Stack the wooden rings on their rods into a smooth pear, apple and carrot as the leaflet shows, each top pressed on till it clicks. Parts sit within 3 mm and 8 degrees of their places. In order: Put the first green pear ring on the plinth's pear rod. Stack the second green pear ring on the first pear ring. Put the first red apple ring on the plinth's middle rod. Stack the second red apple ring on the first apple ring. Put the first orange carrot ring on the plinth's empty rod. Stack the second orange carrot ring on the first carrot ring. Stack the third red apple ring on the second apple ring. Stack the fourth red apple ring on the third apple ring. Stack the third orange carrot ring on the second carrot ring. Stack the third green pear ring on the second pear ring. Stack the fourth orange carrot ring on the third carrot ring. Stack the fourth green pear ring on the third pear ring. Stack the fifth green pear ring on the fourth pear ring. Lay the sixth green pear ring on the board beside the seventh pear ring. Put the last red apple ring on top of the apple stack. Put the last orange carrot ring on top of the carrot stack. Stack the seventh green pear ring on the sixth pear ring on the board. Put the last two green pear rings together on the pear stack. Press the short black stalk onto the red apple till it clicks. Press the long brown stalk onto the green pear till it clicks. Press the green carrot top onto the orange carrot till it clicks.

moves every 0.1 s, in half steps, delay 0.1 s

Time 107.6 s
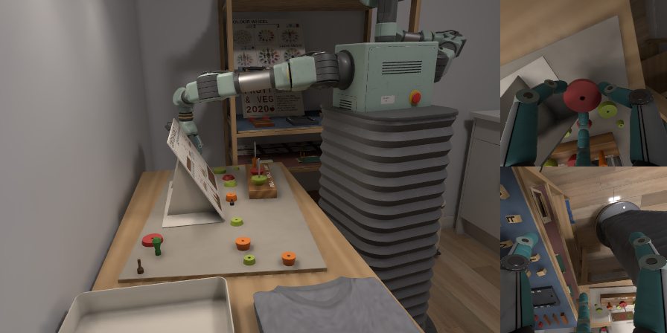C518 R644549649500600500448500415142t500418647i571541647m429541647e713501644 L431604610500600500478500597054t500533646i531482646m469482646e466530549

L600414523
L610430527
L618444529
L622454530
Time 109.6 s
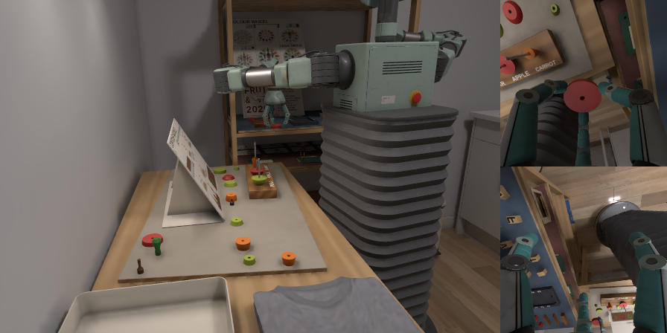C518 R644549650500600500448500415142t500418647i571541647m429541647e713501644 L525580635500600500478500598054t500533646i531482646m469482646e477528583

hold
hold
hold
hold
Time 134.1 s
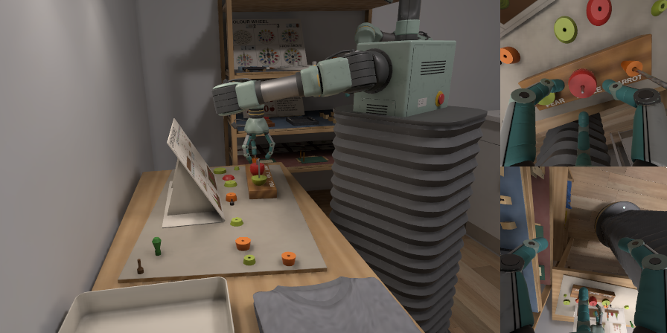C518 R617549635500600500480500402113t500434647i555532647m445532647e684501653 L503598580500600500475500597066t500541646i536479646m465480646e483537512

Rt500507500i490494500m510494500 L506374487500468500500
Rt500508500i490494500m510494500 L509376482498466499500
Rt500508500i490494500m510494500 L512376477498468499500
Rt500508500i490494500m510494500 L517380468498468499500
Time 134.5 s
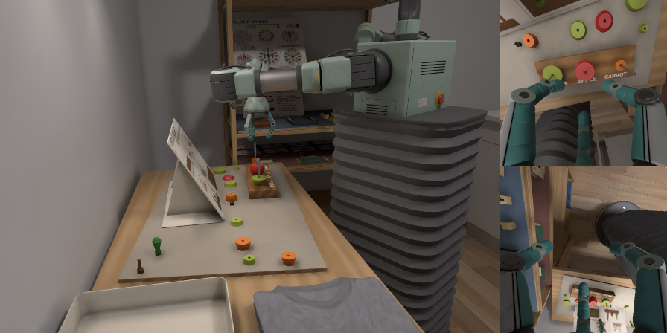C518 R617549635500600500480500402090t500442647i544525647m456525647e684501653 L504577578500600501458499591066t500541646i536479646m465480646e482526511

Rt500508500i490494500m510494500 L520382459500468500500
Rt500509500i489494500m511494500 L526390446500466500500
Rt500511500i495497500m505497500 L532400433500466500500
Rt500512500i495497500m505497500 L541418417498466499500
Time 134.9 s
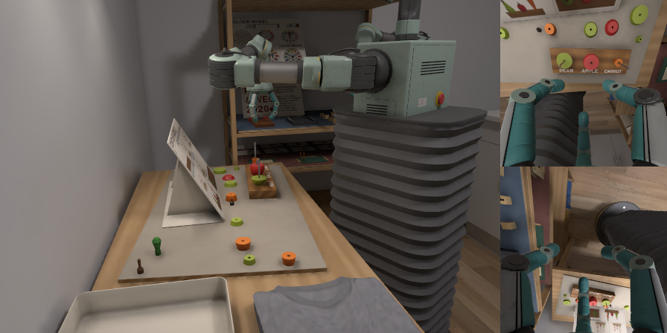C518 R617549635500600500480500402065t500452647i532518647m468518647e684501653 L507558571500600501441499581066t500541646i536479646m465480646e481516508

Rt500512500 L544434408498468499500
Rt500503499i493496498m507496498 L544456412498472499500
Rt500513496i481489493m519489493 L536474426500478500500
Rt500504499i496498499m504498499 L523488451500486500500
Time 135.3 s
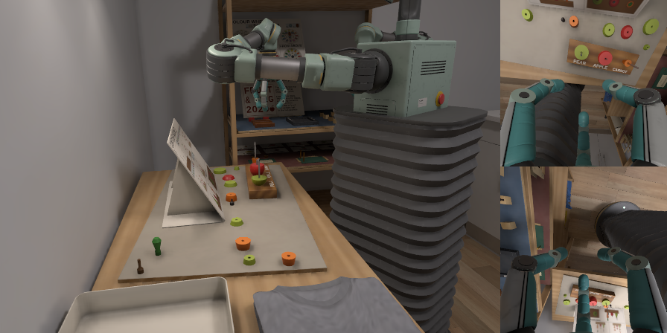C518 R617549635500600500480500402049t500463646i527515646m473515646e684501653 L514548557500600501428499569066t500541646i536479646m465480646e481511500

Rt500513497i489494496m511494496
Rt500497502i511506503m489506503 L505498491498498499500
hold
hold
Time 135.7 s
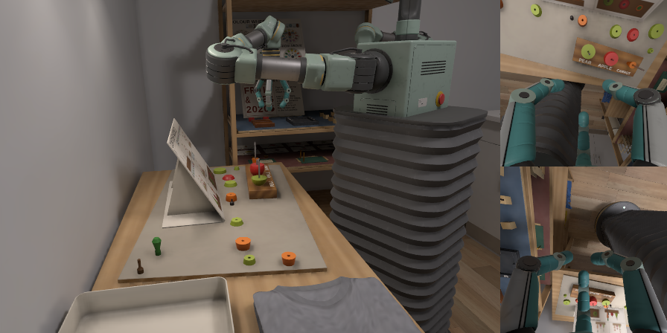C518 R617549635500600500480500402035t500471645i521512644m479512644e684501653 L516548553500600501425499566066t500541646i536479646m465480646e481511496

hold
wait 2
R500496496 L503498499
L503498499
hold
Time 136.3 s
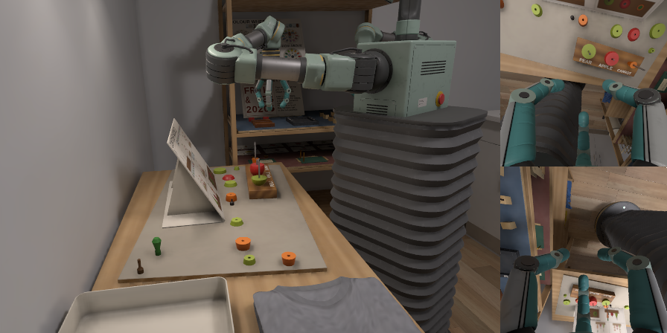C518 R617549635500600500480500402050t500467646i529516646m471516646e684501653 L516548553500600500425500566066t500541646i536479646m465480646e481511496

R500498496
hold
hold
hold
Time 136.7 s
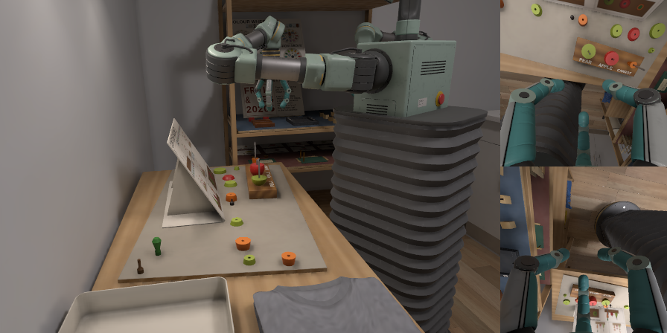C518 R617548635500600500480500402050t500467646i529516646m471516646e684501654 L516548553500600500425500566066t500541646i536479646m465480646e481511496

B499500504
B496501515
B491501530
B487502545
B483502557
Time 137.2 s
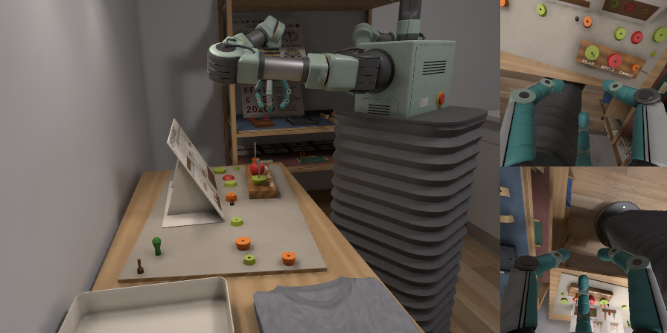C518 R613549634500600500485500401050t500467646i529516646m471516646e679501655 L515548548500600500422500563066t500541646i536479646m465480646e484511489

B481502566
B479503570
B480503570
B481502565
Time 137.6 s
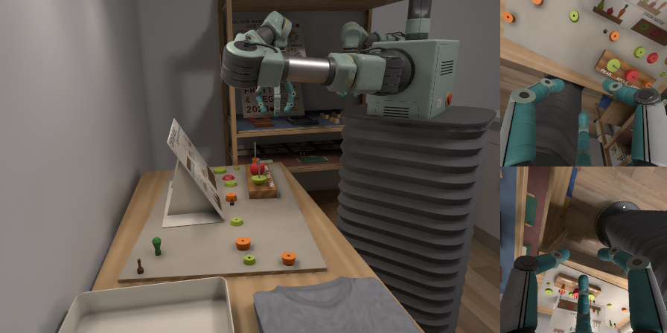C518 R598548623500600500504500400050t500467646i529516646m471516646e658501657 L518548520500600500412500547066t500541646i536479646m465480646e498511457

B483502558
B486502546
B491501532
B496501516
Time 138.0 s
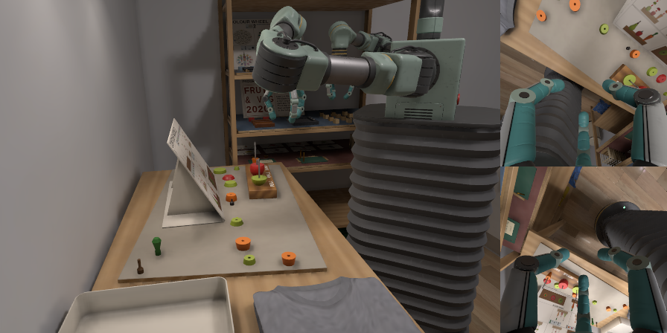C518 R585548611500600500521500402050t500467646i529516646m471516646e639501655 L525548496500600500405500531066t500541646i536479646m465480646e516511430

B499500508
B501500510
B502501520
B502501530
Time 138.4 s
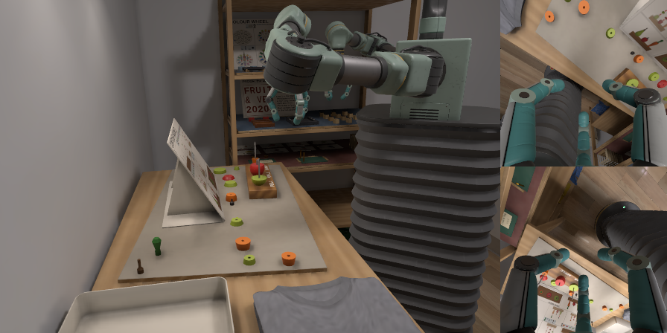C518 R582549609500600500525500403050t500467646i529516646m471516646e633501654 L526548491500600500404500527066t500541646i536479646m465480646e520511425

B503501539
B503502548
B504502556
B504502563
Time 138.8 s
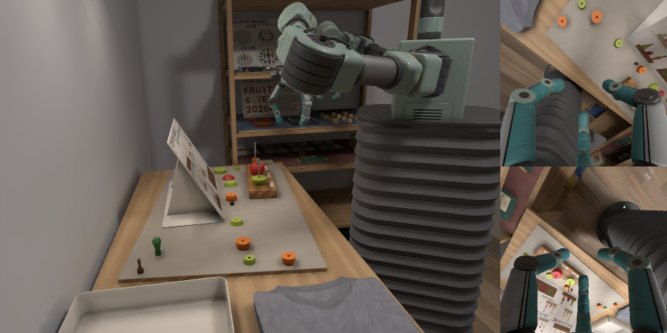C518 R570548602500600500536500407050t500467646i529516646m471516646e616501654 L528548479500600500401500516066t500541646i536479646m465480646e529511412

B505502569
B505503574
B505503578
B505503580
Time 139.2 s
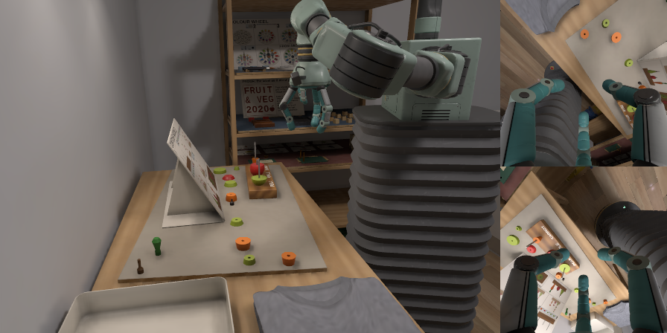C518 R551549588500600500554500416050t500467646i529516646m471516646e586501647 L535548459500600500400500495066t500541646i536479646m465480646e550511393

B506503581
B506503581
B505503580
R502498501 B505502578
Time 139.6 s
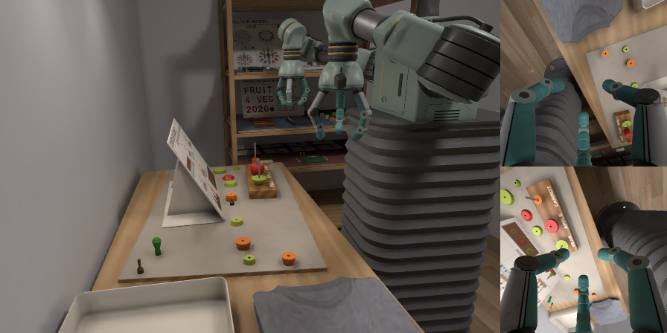C518 R533548565500600500573500431050t500467646i529516646m471516646e552501632 L548548436500600500404500471066t500541646i536479646m465480646e578511377

B505502574
B505502568
B504503562
B504502556
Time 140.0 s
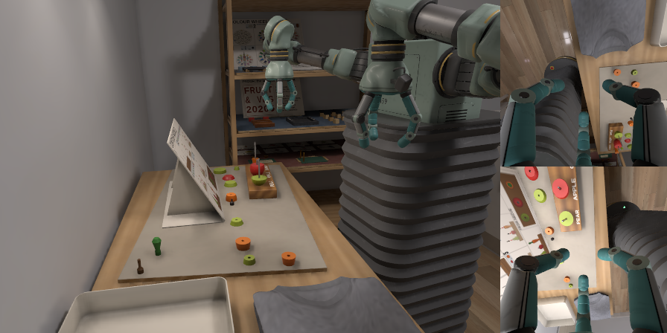C518 R521548542500600500586500449050t500467646i529516646m471516646e525501611 L565548419500600500413500451066t500541646i536479646m465480646e607511368

B504502548
B503501539
B502501530
B501501521
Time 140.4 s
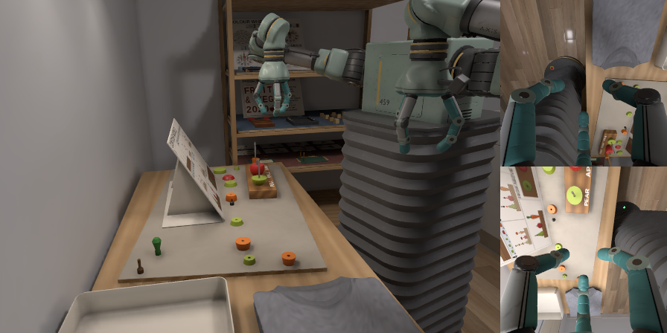C518 R516548524500600500593500463050t500467646i529516646m471516646e510501594 L578548410500600500421500438066t500541646i536479646m465480646e627511366

B501500510
hold
hold
hold
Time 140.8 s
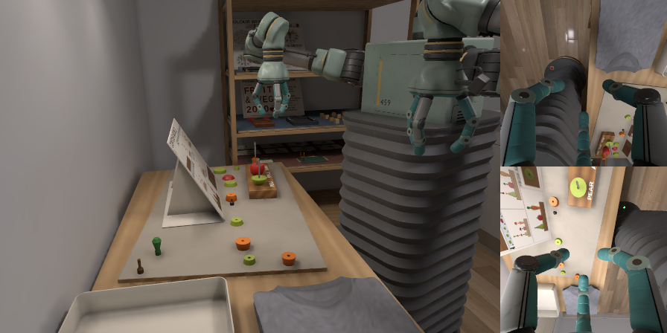C518 R515548520500600500594500466050t500467646i529516646m471516646e506501589 L582548408500600500424500435066t500541646i536479646m465480646e632511366

hold
hold
R504498474500498500500
R504498447
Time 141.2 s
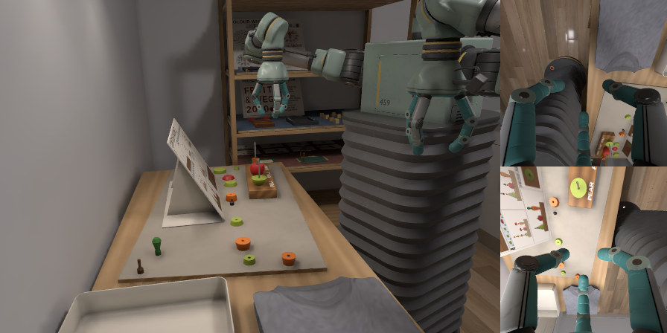C518 R515548520500600500594500466050t500467646i529516646m471516646e506501589 L581548408500600500424500435066t500541646i536479646m465480646e632511366

R506500410500494500500
R506502382500494500500
R508508364500492500500
R509512358500492500500
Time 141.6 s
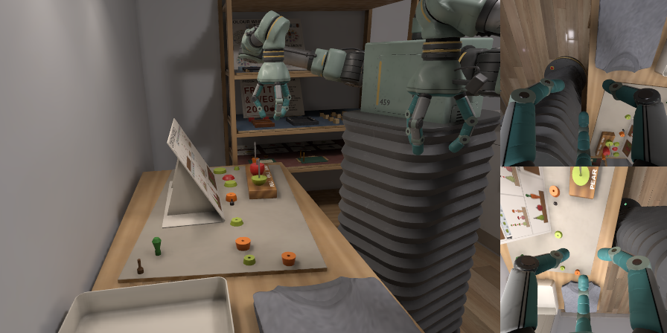C518 R515549508500600500595500469050t500467646i529516646m471516646e502500576 L581548408500600500424500435066t500541646i536479646m465480646e632511366

R511518359497492501500
R510526364497492501500
R509536365497492501500
R507546369499492502500
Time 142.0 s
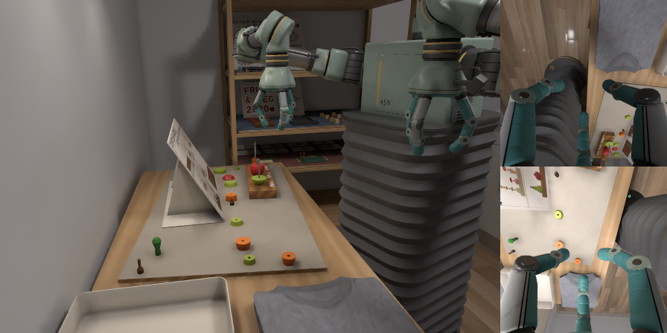C518 R516552484500600500596500473050t500467646i529516646m471516646e498500552 L581548408500600500424500435066t500541646i536479646m465480646e632511366

R507558373499492502500
R507568380499492502500
R506582389497492501500
R506592398497492501500
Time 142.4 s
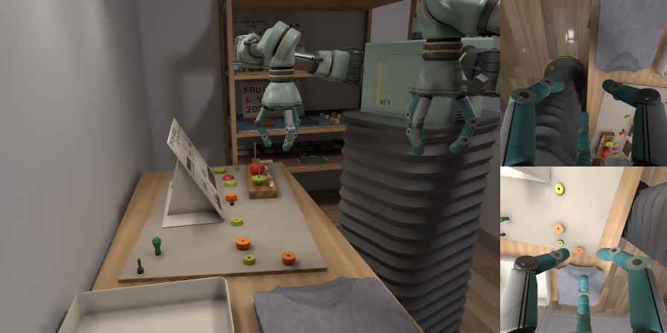C518 R517561463500600501597500477050t500467646i529516646m471516646e499505530 L581548408500600500424500435066t500541646i536479646m465480646e632511366

R504606413497492501500
R503616425497492501500
R503626441499492502500
R502632454499492502500
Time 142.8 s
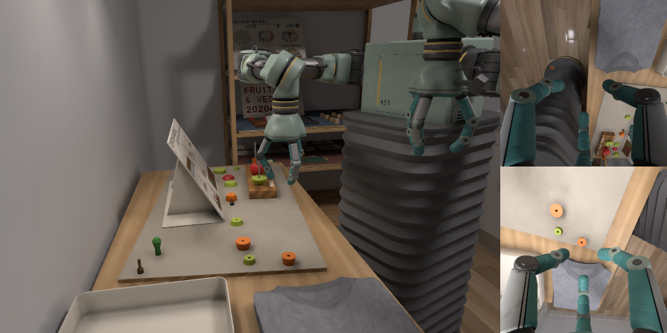C518 R518578447500600500598500482050t500467646i529516646m471516646e502516515 L581548408500600500424500435066t500541646i536479646m465480646e632511366

R501636468499492502500
R502634478497492501500
R501618487
R501594494498496499500
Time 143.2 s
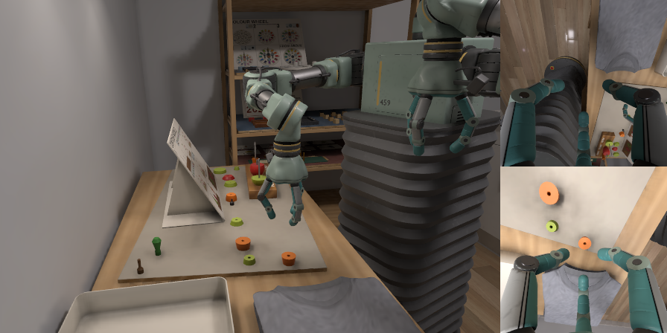C518 R518600439500600501599500486050t500467646i529516646m471516646e506530508 L581548408500600500424500435066t500541646i536479646m465480646e632511366

R501558498
R502528501499498502500
hold
hold
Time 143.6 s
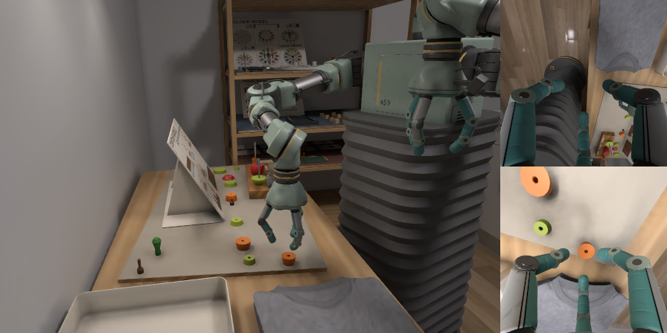C518 R518613438500600500599500488050t500467646i529516646m471516646e509538507 L581548408500600500424500435066t500541646i536479646m465480646e632511366

hold
hold
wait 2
R498496503
hold
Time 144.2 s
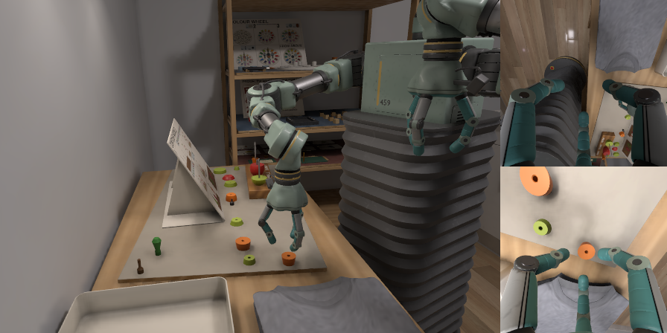C518 R518613438500600500599500489050t500467646i529516646m471516646e509538507 L581548408500600500424500435066t500541646i536479646m465480646e632511366

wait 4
R502498504
hold
hold
R504514500
R508530498
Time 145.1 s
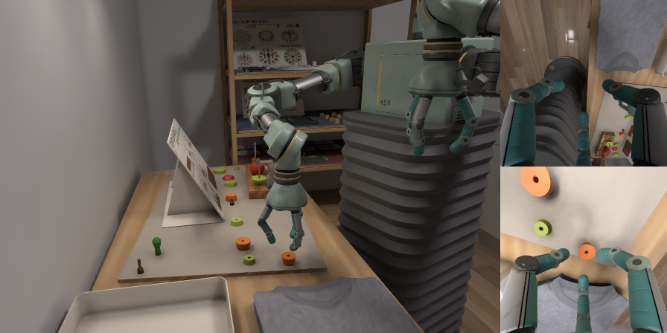C518 R518613438500600500599500489050t500467646i529516646m471516646e509538507 L581548408500600500424500435066t500541646i536479646m465480646e632511366

R510540499
R507542500
R503546502
R501548503
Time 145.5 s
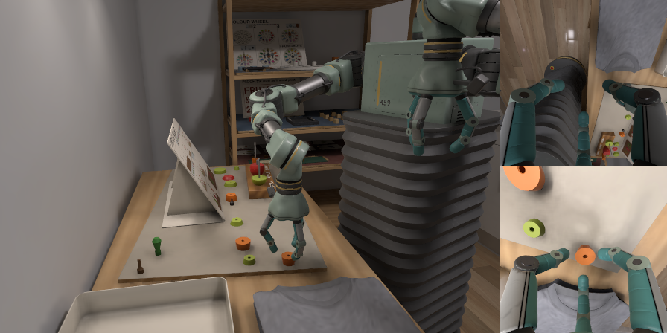C518 R519620438500600500599500489050t500467646i529516646m471516646e510542506 L581548408500600500424500435066t500541646i536479646m465480646e632511366

R501540503
R501528503
R501520503
R502518504
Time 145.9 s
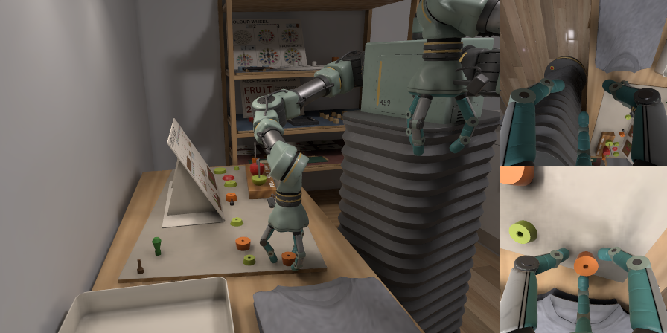C518 R519626438500600500599500488050t500467646i529516646m471516646e512547505 L581548408500600500424500435066t500541646i536479646m465480646e632511366

R501516503i500500501
Rt500502500i498499501m503499500
R501516503t500506499i494497499m507496498
hold
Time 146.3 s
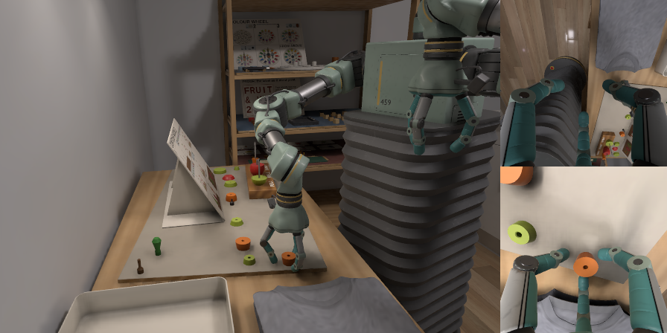C518 R519627438499600500599501488049t500467646i529516645m472516646e513547505 L582548408500600500424500435066t500541646i536479646m465480646e632511366

hold
hold
R504502505
R504492505
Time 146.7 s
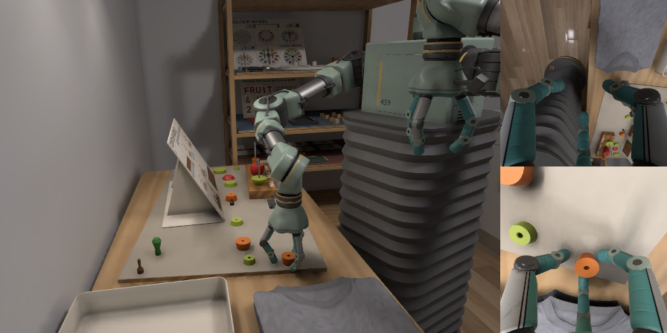C518 R519627438499600500599501488046t500468646i527516645m474515646e513547504 L581548408500600500424500435066t500541646i536479646m465480646e632511366

R502490504
hold
R502490504m504499499
Rt500503500i497498500m504498500
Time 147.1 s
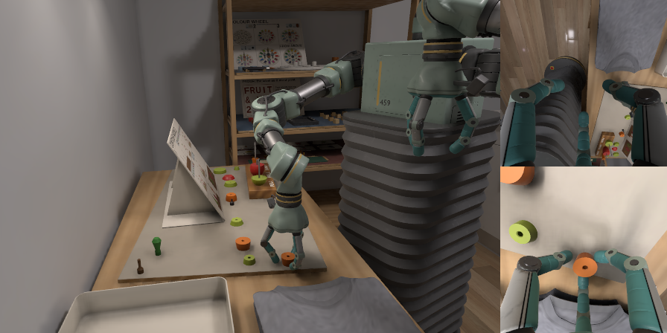C518 R519626437499600500599501488038t500473645i523513644m477513644e512547505 L581548407500600500424500435066t500541646i536479646m465480646e632511366

hold
Rt500502501i500500502m500500502
Rt500502501i500500502m501500502
Rt500502501i499500502m501499502
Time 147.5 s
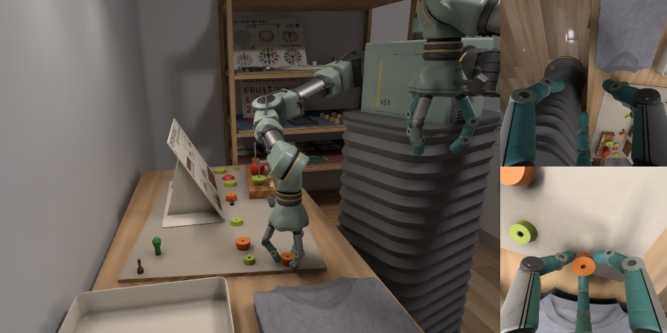C518 R519626438499600500599500488034t500475646i522512645m479512646e512547505 L581548408500600500424500435066t500541646i536479646m465480646e632511366

Rt500503501i497499501m503498501
R502494504t500504500i496498500m504498500
R501490503t500502500i496497500m505497500
R501484503t500502499i497498498m504498498
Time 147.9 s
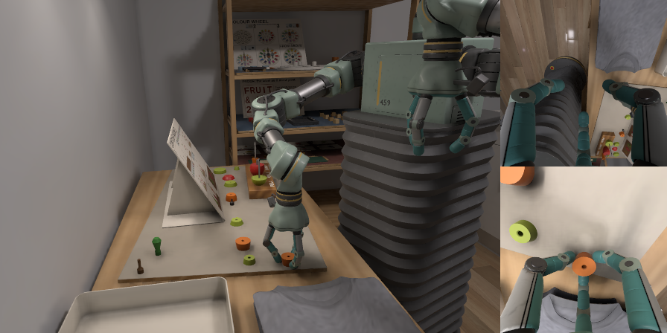C518 R519626438500600500599500489030t500477647i521512647m480511647e512547505 L581548408500600500424500435066t500541646i536479646m465480646e632511366

R501474503t500505498i493495497m508495496
R501464503
R501450503i493497497m507496497
R501438503t500506498
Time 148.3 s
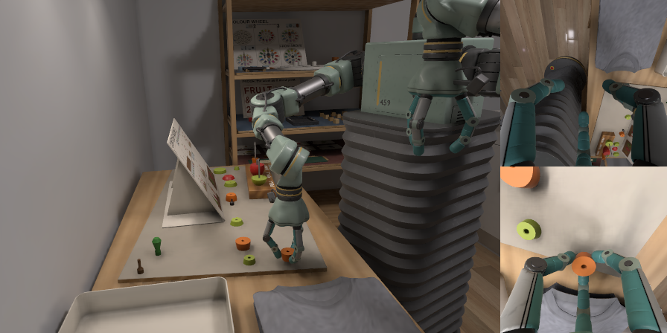C518 R519622437499600500599501488028t500477647i520511647m482510647e511545505 L581548408500600500424500435066t500541646i536479646m465480646e632511366

R500418507501496498500m506497497
R498392515501490498500
R493376531500484500500
R486372550500482500500
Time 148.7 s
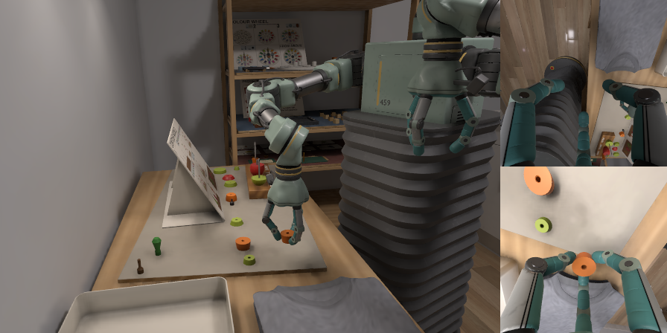C518 R519608438500600500600500492028t500478647i520512646m481511646e508536506 L581548408500600500424500435066t500541646i536479646m465480646e632511366

R480384575500482500500
R472400596500480500500
R468420614501480498500
R464440625501480498500
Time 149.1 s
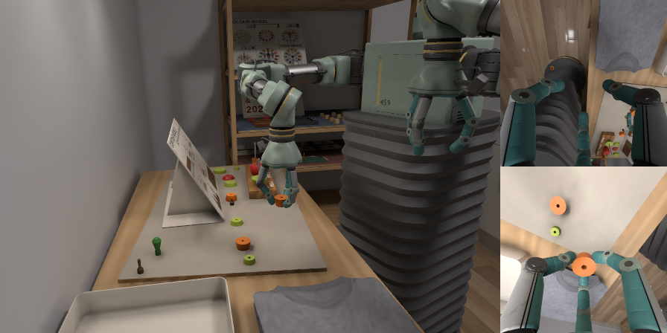C518 R515589450499600499600501502028t500478647i520512646m481511646e502523517 L581548408500600500424500435066t500541646i536479646m465480646e632511366

R462458632501480498500
R460472635500480500500
R461484638500480500500
R462492640502482501500
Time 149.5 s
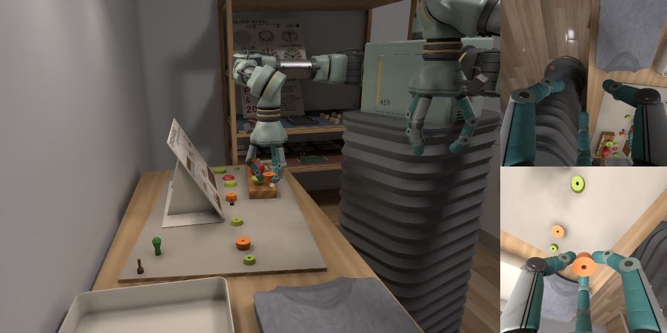C518 R508583472500600499599500514028t500478647i520512646m481511646e496516538 L581548408500600500424500435066t500541646i536479646m465480646e632511366

R467496644503482499500
R472498642503480499500
R477498643501480498500
R481498643500480500500
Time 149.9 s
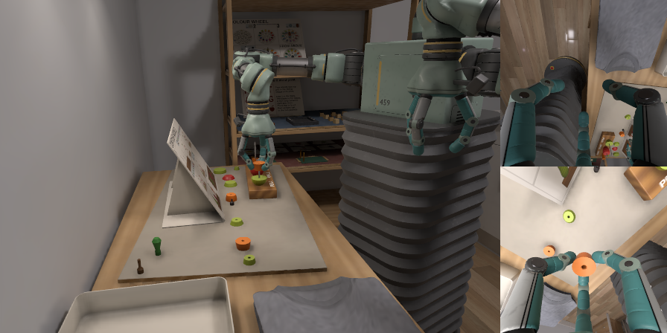C518 R503582495500600500597500525028t500478647i520512646m481511646e497514562 L581548408500600500424500435066t500541646i536479646m465480646e632511365

R486498643500482500500
R489498645502482501500
R494498644502480501500
R496498645502480501500
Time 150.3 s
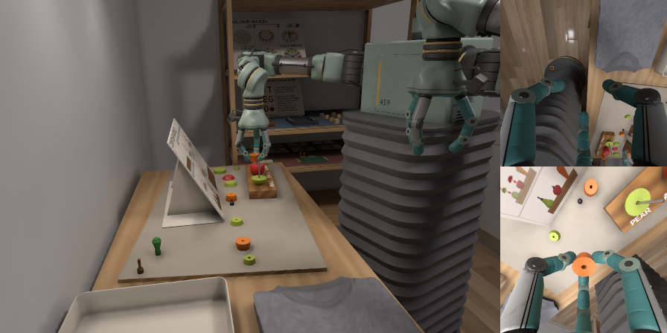C518 R500582519500600500594500535028t500478647i520512646m481511646e503514586 L581548408500600500424500435066t500541646i536479646m465480646e632511366

R499498644500480500500
R502498644501482498500
R504498643501480498500
R506498644503480499500
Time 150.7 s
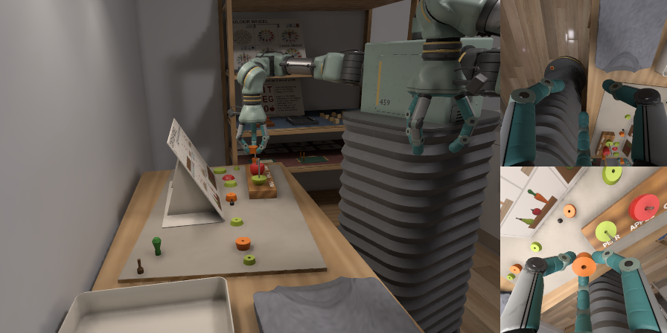C518 R499582542500600499589500545028t500478647i520512646m481511646e517515608 L581548408500600500424500435066t500541646i536479646m465480646e632511366

R509498643502480501500
R512498643502480501500
R512498643500480500500m506495497
R513498644500480500500
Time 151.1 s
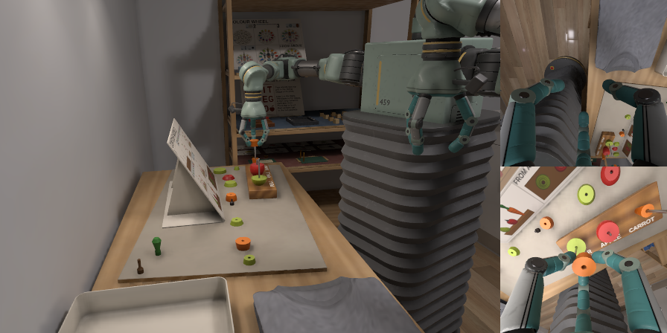C518 R500582566500600500583500555028t500478647i520512646m481511646e535520625 L581548408500600500424500435066t500541646i536479646m465480646e632511366

R516498643500480500500e611532553
R516498643502480501500e605528543
R516498631502482501500
R514498612503484499500
